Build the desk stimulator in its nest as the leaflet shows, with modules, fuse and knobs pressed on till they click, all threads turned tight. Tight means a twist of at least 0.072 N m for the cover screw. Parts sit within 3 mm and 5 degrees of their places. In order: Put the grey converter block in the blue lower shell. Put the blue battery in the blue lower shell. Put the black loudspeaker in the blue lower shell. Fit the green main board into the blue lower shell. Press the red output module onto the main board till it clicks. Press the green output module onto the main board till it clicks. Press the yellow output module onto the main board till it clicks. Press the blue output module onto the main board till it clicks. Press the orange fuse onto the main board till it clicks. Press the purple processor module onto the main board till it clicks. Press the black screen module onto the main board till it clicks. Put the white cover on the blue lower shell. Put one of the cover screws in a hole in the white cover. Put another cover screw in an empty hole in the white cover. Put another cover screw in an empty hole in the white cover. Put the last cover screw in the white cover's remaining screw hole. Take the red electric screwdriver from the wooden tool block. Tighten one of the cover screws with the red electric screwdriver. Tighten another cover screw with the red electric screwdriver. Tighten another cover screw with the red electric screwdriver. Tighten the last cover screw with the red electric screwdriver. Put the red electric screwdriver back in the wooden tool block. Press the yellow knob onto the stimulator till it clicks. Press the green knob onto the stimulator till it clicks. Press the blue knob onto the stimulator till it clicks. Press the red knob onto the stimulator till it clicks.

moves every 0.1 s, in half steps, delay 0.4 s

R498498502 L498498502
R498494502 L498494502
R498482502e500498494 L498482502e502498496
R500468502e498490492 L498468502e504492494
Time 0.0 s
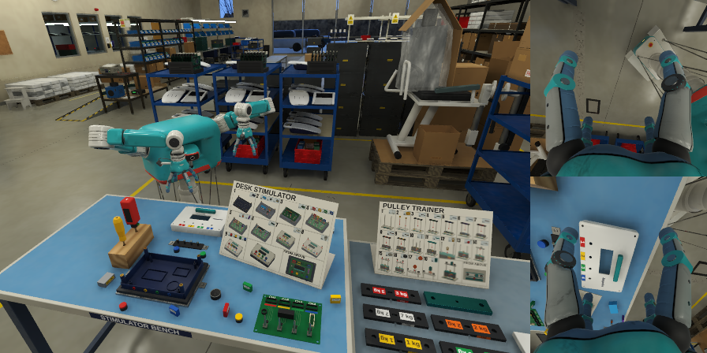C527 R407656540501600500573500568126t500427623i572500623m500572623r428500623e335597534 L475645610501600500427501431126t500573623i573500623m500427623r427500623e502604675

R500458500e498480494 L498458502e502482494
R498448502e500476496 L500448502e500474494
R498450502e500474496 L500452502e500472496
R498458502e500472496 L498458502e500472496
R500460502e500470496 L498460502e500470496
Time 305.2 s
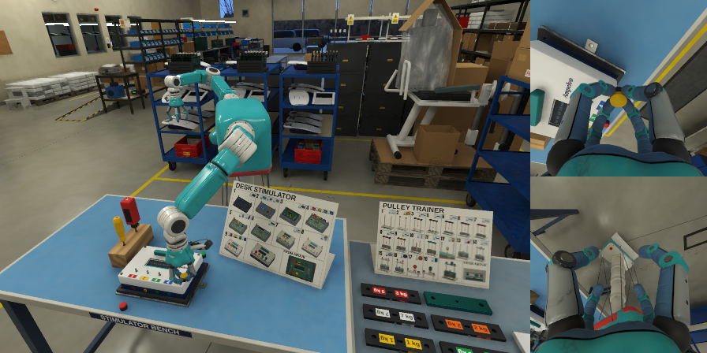C527 R369620685500600500599500515072t500457623i543500623m500543623r457500623e417569739 L434672419500600500585500448015t500514620i515500620m500486620r486500620e481584463

L428508528500522500500
L451514521500510500500
L477518511
L494516504
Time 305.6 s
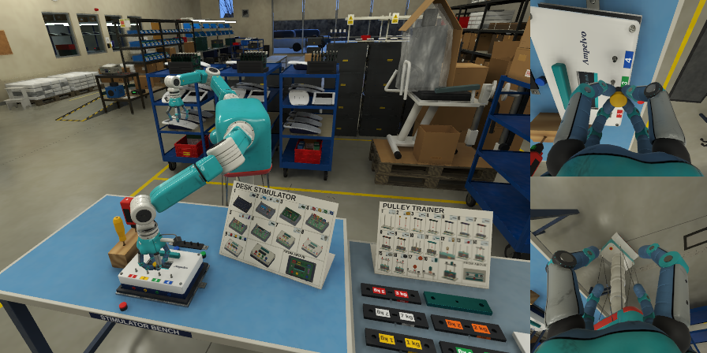C527 R369620685500600500599500515072t500457623i543500623m500543623r457500623e417569739 L410669428500600500559500419015t500514620i515500620m500486620r486500620e471590461

L502510500
hold
L502500500
hold
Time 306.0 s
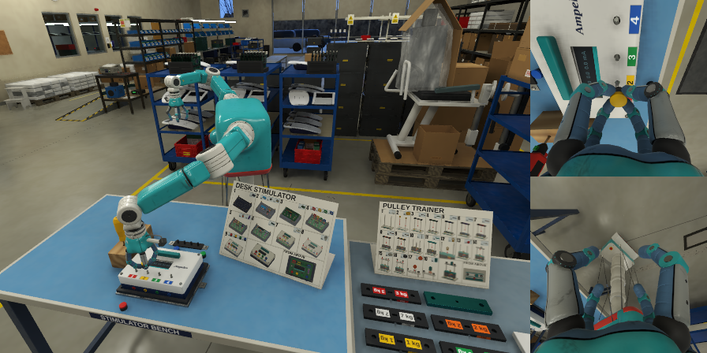C527 R369620685500600500599500515072t500457623i543500623m500543623r457500623e417569739 L401673432500600500553500415015t500514620i515500620m500486620r486500620e462594461

Li464499469m500537465r535499470
hold
hold
L502498500
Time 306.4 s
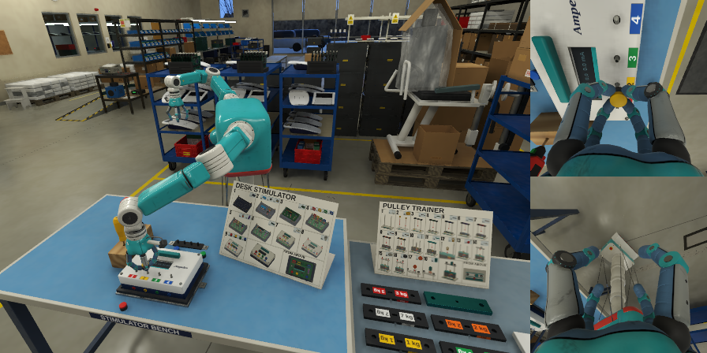C527 R369620685500600500599500515072t500457623i543500623m500543623r457500623e417569739 L401674432500600500553500415015t500514620i515500620m500486620r486500620e462595461

L504500502498500502500
L504504502i464499470r535499471
L504506502498500502500
L500508502
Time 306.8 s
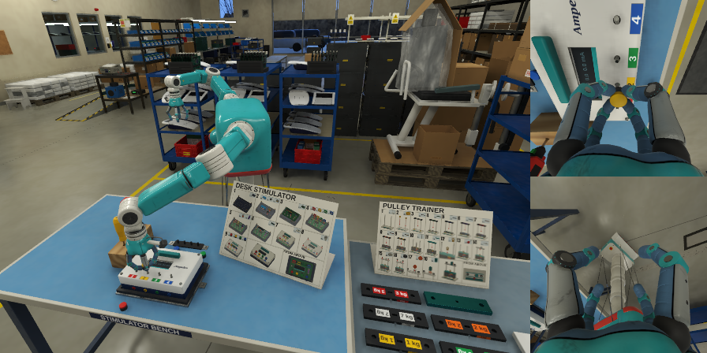C527 R369620685500600500599500515072t500457623i543500623m500543623r457500623e417569739 L401674432500600500553500415015t500514620i515500620m500486620r486500620e462595461

L498508500
L498508500
L502508500i465499470m500537464r535499471
L504508500i465499470r535499471
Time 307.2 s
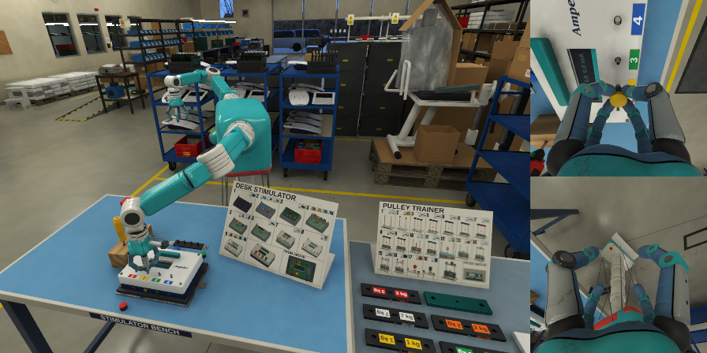C527 R369620685500600500599500515072t500457623i543500623m500543623r457500623e417569739 L402676432499600498553499415015t500514620i515500620m500486620r486500620e463595461

L502508500i465499470r535499471
L502508500t500473478i465499470r535499471
L502508500i465499470r535499471
L502508500i465499470r535499471
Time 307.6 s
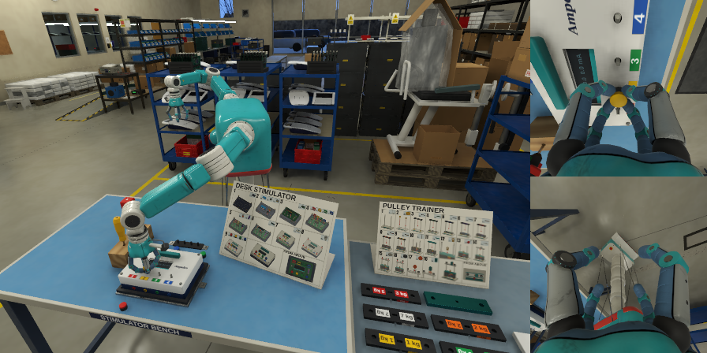C527 R369620685500600500599500515072t500457623i543500623m500543623r457500623e417569739 L401678432499600499553499415015t500514620i515500620m500486620r486500620e462596461

L502508500i465499470r535499471
L502512500i465499471r535498472
L502516500i465498471r535498472
L502520500i465498471r535498472
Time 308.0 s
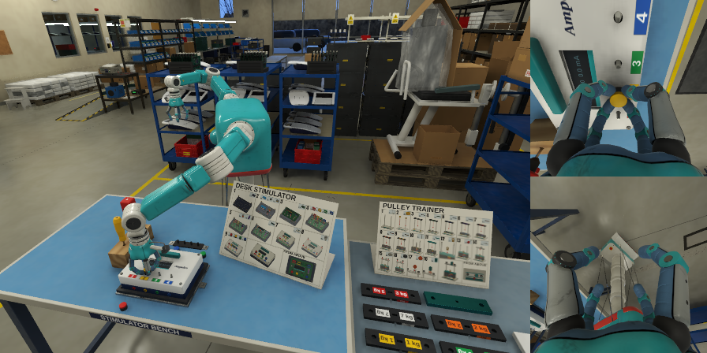C527 R369620685500600500599500515072t500457623i543500623m500543623r457500623e417569739 L401680432499600498553499415015t500514620i515500620m500486620r486500620e462597461

L502522500i465498471r535498472
L502526498t500475480i464500468m500536468r536500467
L502530498
L500500498
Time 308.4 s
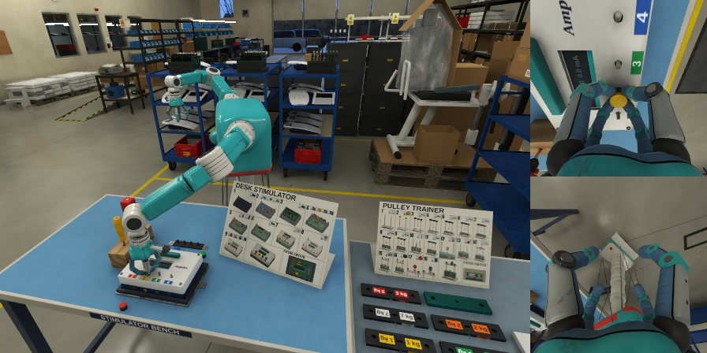C527 R369620685500600500599500515072t500457623i543500623m500543623r457500623e417569739 L401681432498600498553499415015t500514620i515500620m500486620r486500620e461597461

hold
hold
hold
hold
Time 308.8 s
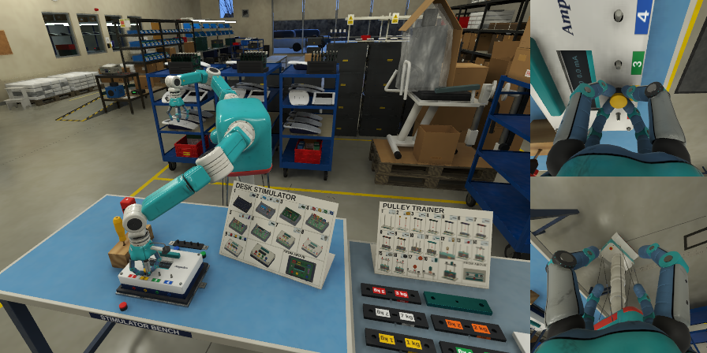C527 R369620686500600500599500515072t500457623i543500623m500543623r457500623e417569739 L401681433498600498554499416015t500514619i514500619m500486620r486500620e461598461

hold
L500498498
hold
hold
